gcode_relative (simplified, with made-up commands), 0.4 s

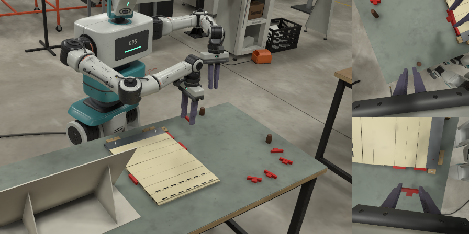R 428 63 101, 1 0 -100, -94 35 -1, 55. L 372 328 147, 15 -9 -98, -50 -87 0, 16. Base. Camera 1294 -1218 1006, -51 70 -50, 78 62 8

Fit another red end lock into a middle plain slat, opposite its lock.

T1 G91 G1 X0.2 Y-0.7 Z0.1 A0.0 B0.0 C0.0 S50.5
T2 G91 G1 X0.6 Y-1.5 Z-0.1
M100 (base) 60.0 -5.4 -11.2
